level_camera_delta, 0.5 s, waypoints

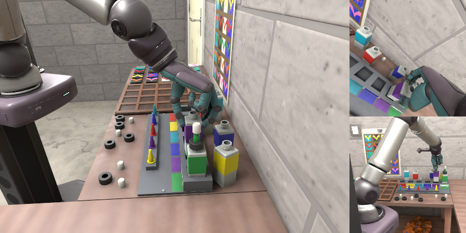R 32 253 454, 0 99 -14, 100 0 4, 31, tips 15 23 124, 24 68 126, 6 69 125, -10 43 56, -22 41 51. Base. Camera 370, -2 47 88, 100 4 0

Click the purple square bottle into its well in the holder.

R502508500501503499485t502520494i499488497m500492497r500500500l501499501
